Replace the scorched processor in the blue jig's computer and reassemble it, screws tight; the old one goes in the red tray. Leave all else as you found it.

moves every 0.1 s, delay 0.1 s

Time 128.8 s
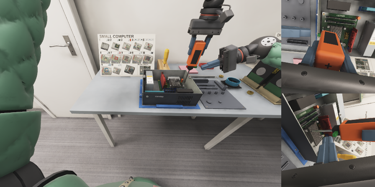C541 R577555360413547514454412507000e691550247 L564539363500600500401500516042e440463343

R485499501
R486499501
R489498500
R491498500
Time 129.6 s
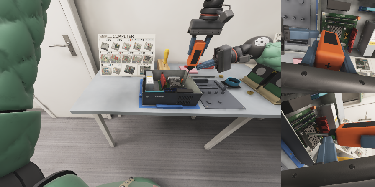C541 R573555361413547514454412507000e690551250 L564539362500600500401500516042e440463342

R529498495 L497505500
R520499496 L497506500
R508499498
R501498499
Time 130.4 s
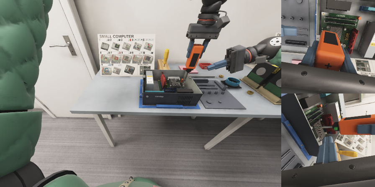C541 R585555359413547514454412507000e691552242 L563543363500600500401500516042e439465344

hold
L499498499
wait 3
R505501502499504497510 L499499498
R513504505498509493518e501495493 L499501498
R526509510497516488500e502492487 L499505498
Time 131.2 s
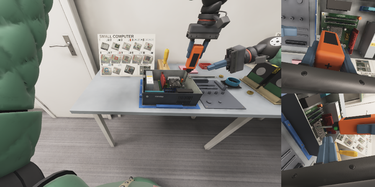C541 R586556360414549517452413510000e692551240 L563543362500600500401500516042e440465344

R538514514495523483534 L499507499
R547517518492528480500 L499506499
R552519519489531479516 L499506499
R554520519486533480500
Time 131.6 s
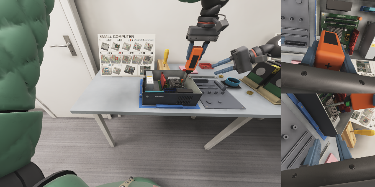C541 R603563366438569536441428536044e692548236 L564545363500600501401500516042e440466345

R555520518484533481516 L499507500
R556519517481533482500
R554517514480532485516e495492528
R554518513478533487500e494489531 L499507499
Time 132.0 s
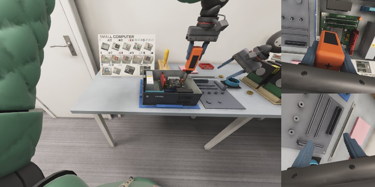C541 R623570372470588538449452571066e692546240 L564545363500600500401500516042e440466345

R551516511478532490513
R547515510478531493500 L499507499
R541513508480527495505
R530510506484520497500 L499507499
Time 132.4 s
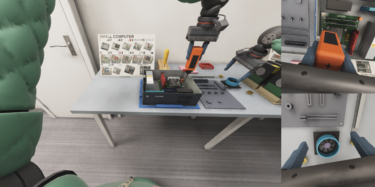C541 R645577377496599516483483597095e690543251 L564545363500600500401500516042e440466345

R519505503490513498500
R508501501495506499500 L499508498
hold
hold
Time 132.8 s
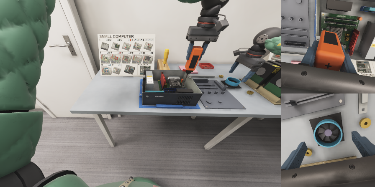C541 R654581379500600500504500600100e688542258 L564545363499600500401499516042e440466345

hold
hold
hold
hold
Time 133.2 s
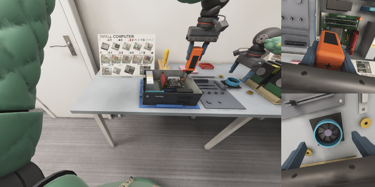C541 R654581379500600500504500600100e688542258 L564545363500600500401500516042e440466345

hold
hold
hold
hold
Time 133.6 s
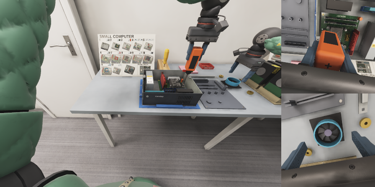C541 R654581379500600500504500600100e688542258 L564546363500600501401499516042e440466345

hold
hold
hold
hold
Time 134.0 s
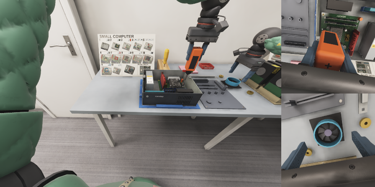C541 R654581379500600500504500600100e688542258 L564546363500600500401499515042e440466345

hold
hold
hold
hold
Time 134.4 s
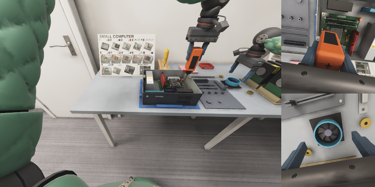C541 R654581379500600500504500600100e688542258 L564546363500600500401499514042e440466345

hold
hold
hold
R500498499
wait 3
L499504499500500500500e506504504
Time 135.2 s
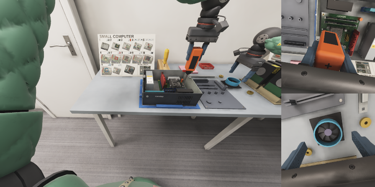C541 R654581379500600500504500600100e688542258 L564546363500600501401499515042e440466345

L499503499500499500500e507503503
L499502499500498500500e506503502
L499500499500497499500e506503502
L498495499
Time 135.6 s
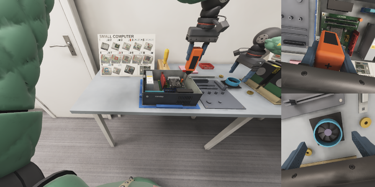C541 R654581378500600500504500600100e688542258 L564546363499600500401499513042e440465344

L498488500
L494484504
L487485510500501500500
L476490522e487508507
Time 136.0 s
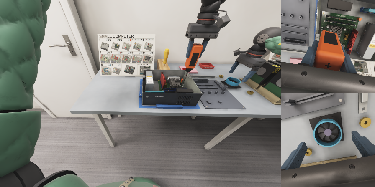C541 R654581378500600500504500600100e687542257 L562542364500600500401500512042e439464343

L468495532500502500500e481512509
L465498536500503500500e480514511
L467500533500503500500e482515511
L478502522
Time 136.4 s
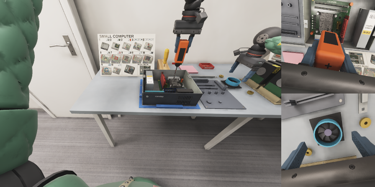C541 R654581378500600500504500600100e688542257 L549541378500600500401500516042e427468345

L487504512
L495502503
hold
L499498499
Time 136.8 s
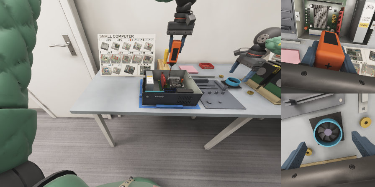C541 R655581378500600500504500600100e688542257 L546543382500600500401500516042e424469346

hold
hold
hold
L498499499
L498502499
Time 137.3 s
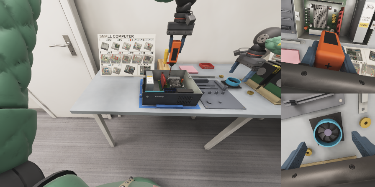C541 R654581378500600500504500600100e688542257 L546543382500600500401500516042e424469346

L498506499
L499507499
L499506499
L499506499
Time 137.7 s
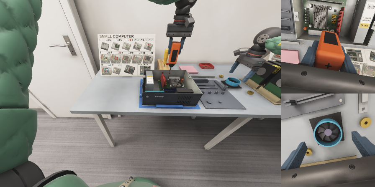C541 R654581378500600500504500600100e688542257 L546545382500600500401500516042e424470347

R499499500 L499507500
hold
hold
hold
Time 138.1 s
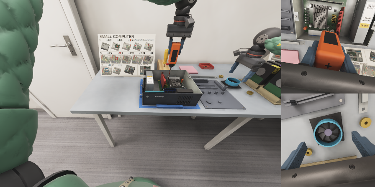C541 R655581379500600500504500600100e688542258 L546545382500600500401500516042e425471348

L499507499
hold
hold
hold
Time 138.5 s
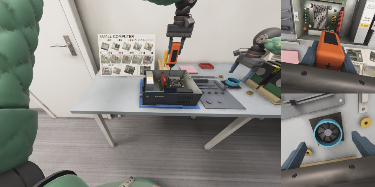C541 R655581379500600500504500600100e688542258 L546545382500600500401500516042e425471348

L499507499
L499508499
hold
hold
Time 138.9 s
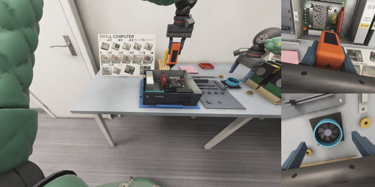C541 R655581379500600500504500600100e688542258 L546545382500600500401500516042e425471348

hold
hold
hold
hold
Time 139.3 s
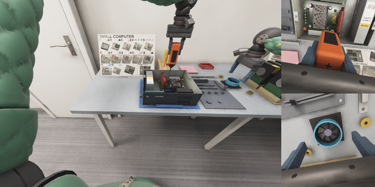C541 R655581379500600500504500600100e688542258 L546545382500600500401500516042e425471348

hold
hold
hold
hold
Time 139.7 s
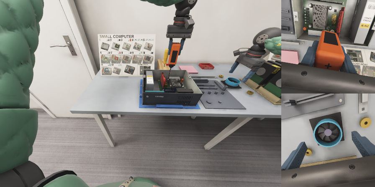C541 R655581379500600500504500600100e688542258 L546546382500600500401500516042e425471348

hold
hold
hold
hold
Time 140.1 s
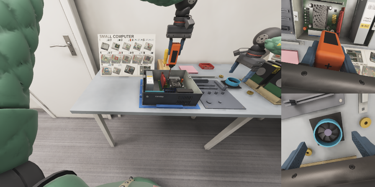C541 R655581379500600500504500600100e688542258 L546546382500600500401500515042e425471348

L498505499
hold
hold
hold
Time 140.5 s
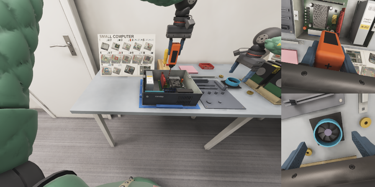C541 R654581379500600500504500600100e688542258 L546546382500600500401500513042e425471348

hold
L499504499501502500500
L499503499501501500500
L499502499501499500500e508502502
L499500499501498500500e508501502
L499496499501498500500e507501502
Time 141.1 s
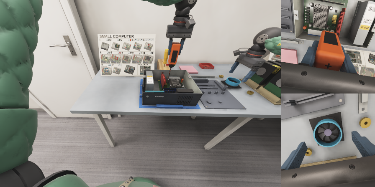C541 R655581379500600500504500600100e688542258 L546545382500600500401500511042e425470347

L499491499e507500501
L502485499e510499501
L508482498501501500500e515499501
L520488497500502500500e527503505
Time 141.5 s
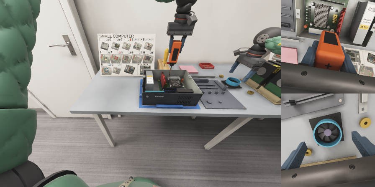C541 R654580378500600500504500600100e688542257 L547542382500600501401500510042e426468346

L532495498500503500500e537507508
L537499499500504500500e542509510
L534500498500504500500e538509508
L522501497e528509507
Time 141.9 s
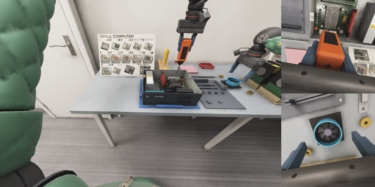C541 R654581378500600500504500600100e687542257 L561541381499600500401499515042e439469347

L510503497500501499500e518509506
L502501499
hold
L500498499
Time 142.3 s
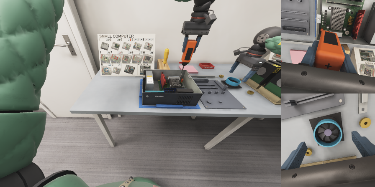C541 R654580378500600500504500600100e688542257 L564542381500600500401500516042e442470348

hold
hold
hold
L498501499
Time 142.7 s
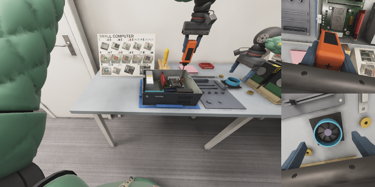C541 R654580378500600500504500600100e687542257 L564542381500600500401500516042e442470348

L498505499
L499508499
L499507499
hold
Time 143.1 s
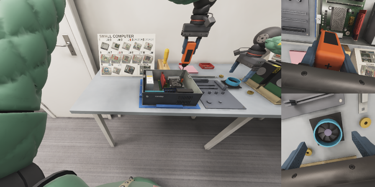C541 R654580378500600500504500600100e688542257 L564544381500600500401500516042e442471349

L499506499
hold
L500507500
hold
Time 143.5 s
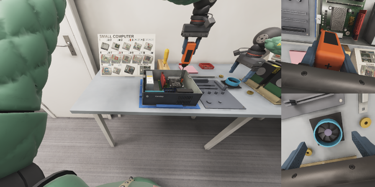C541 R654581379500600500504500600100e688542258 L564545381500600500401500516042e442471349

L499507499
hold
L499507499
hold
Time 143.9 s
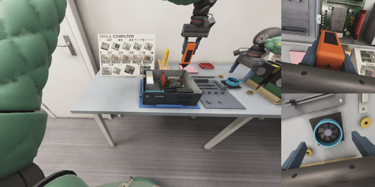C541 R654581379500600500504500600100e688542258 L564545381500600500401500516042e443471349

L499508499
hold
hold
hold
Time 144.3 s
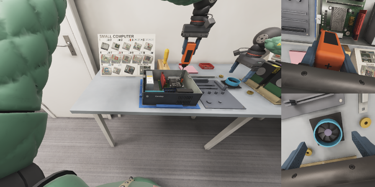C541 R654581379500600500504500600100e688542258 L564545381500600500401500516042e443471349

hold
hold
hold
hold
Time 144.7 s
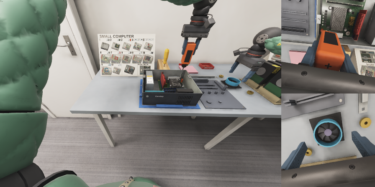C541 R654581379500600500504500600100e688542258 L564545381500600500401500516042e443471349

hold
hold
hold
hold
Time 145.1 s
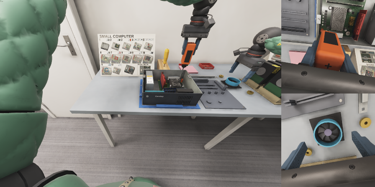C541 R654580379500600500504500600100e688542258 L564545381500600500401500516042e443471349

hold
hold
hold
hold
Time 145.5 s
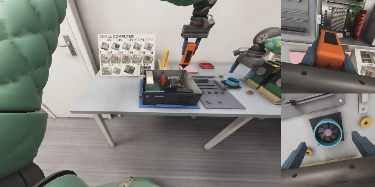C541 R654580379500600500504500600100e688542258 L564545381500600500401500515042e443471349

hold
hold
hold
hold
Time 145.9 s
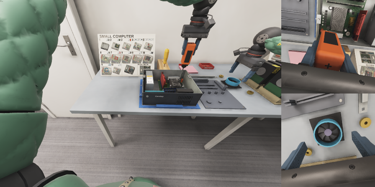C541 R654580379500600500504500600100e688542258 L564545381500600500401500515042e443471349

hold
hold
hold
hold
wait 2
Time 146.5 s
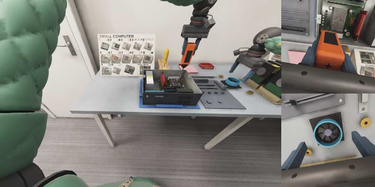C541 R654580379500600500504500600100e688542258 L564545381500600500401500514042e443471349

L499504499500501500500
L499503499500499500500
L499502499500498500500
L499500499500498499500
L499494499501498499500
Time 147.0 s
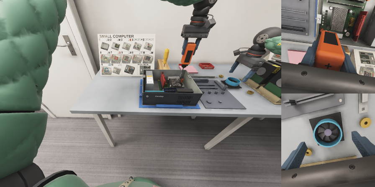C541 R654581379500600500504500600100e688542258 L564545381499600500401499512042e443471349

L498488498e505498499
L494484493e501495497
L486485486500501500500e493495497
L474490476500502500500e481496497
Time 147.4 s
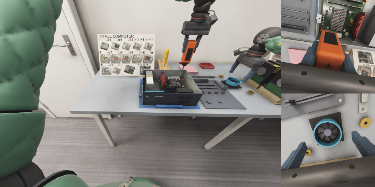C541 R654581378500600500504500600100e687542257 L562542378500600501401500511042e439468346

L466494469500503500500e472495495
L463497466500503500500e469495494
L466499468499503500500e473497495
L476502478
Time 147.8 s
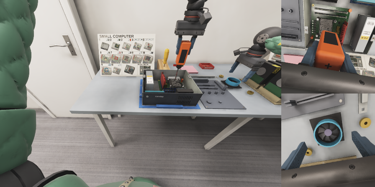C541 R654580378500600500504500600100e688542257 L550541367500600501401500515042e428465343

L487505488
L495504495
hold
hold
